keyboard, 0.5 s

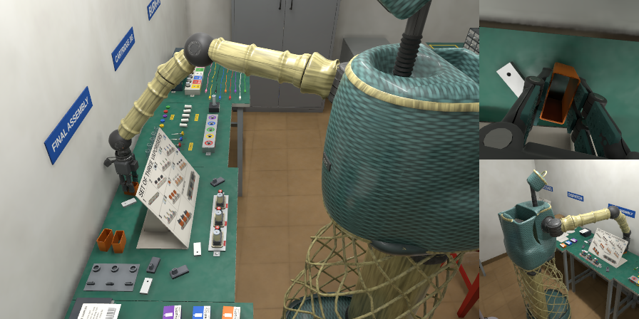R -463 1059 1224, 0 100 0, 22 0 98, 29. Base. Camera 1104, 0 60 80, 100 0 0

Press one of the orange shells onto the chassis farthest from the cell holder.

> d4 r66 s2 q9 x12
